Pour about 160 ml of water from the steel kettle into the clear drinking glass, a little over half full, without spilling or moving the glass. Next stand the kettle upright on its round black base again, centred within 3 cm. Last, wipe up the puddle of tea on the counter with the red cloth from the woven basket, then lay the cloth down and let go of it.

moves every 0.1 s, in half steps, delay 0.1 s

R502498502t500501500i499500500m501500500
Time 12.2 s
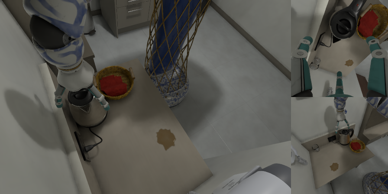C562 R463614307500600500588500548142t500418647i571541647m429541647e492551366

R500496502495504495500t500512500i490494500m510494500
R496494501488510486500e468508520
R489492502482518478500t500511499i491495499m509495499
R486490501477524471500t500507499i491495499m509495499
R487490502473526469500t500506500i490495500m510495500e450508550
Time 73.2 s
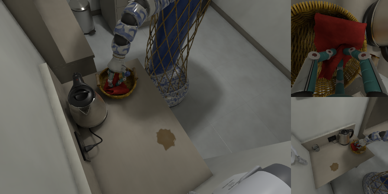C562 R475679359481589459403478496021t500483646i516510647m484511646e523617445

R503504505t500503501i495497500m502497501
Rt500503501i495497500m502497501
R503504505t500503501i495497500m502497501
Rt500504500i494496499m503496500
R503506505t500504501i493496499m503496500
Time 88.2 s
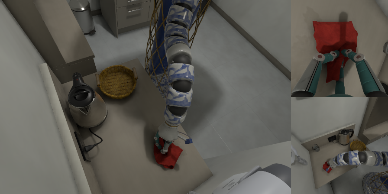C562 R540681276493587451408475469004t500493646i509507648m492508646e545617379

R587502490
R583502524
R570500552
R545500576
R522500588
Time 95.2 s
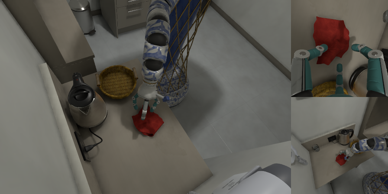C562 R515667317493587451408475469071t500457646i537522647m463522647e526615418

R506422534e492472521
R507410536e492468521
R507408540e492468519
R505412536
R506422534
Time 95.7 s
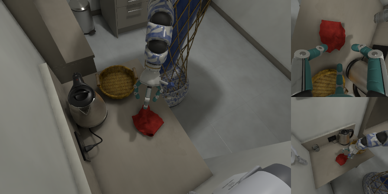C562 R516650324492587451408475469070t500457646i537522647m463522647e525609422

R504440523
R503460517
R502478509
hold
hold
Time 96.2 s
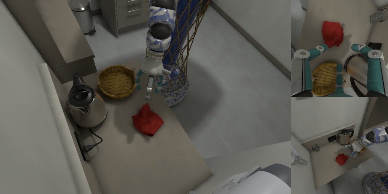C562 R516640328493587451408475469070t500457646i537522647m463522647e526606423

hold
hold
hold
hold
hold
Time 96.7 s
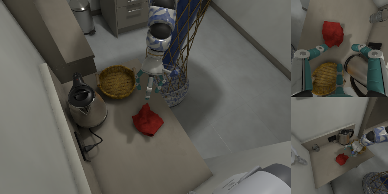C562 R516640328493587451408475469070t500457646i537522647m463522647e526605423

hold
hold
hold
hold
hold
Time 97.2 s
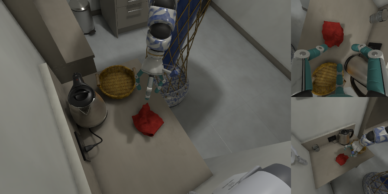C562 R516640328493587451408475469070t500457646i537522647m463522647e526605423

hold
hold
hold
hold
hold
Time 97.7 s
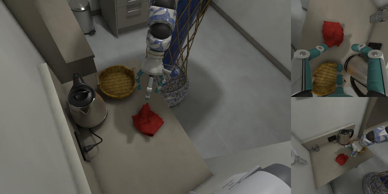C562 R516640328493587451408475469070t500457646i537522647m463522647e526605423

done
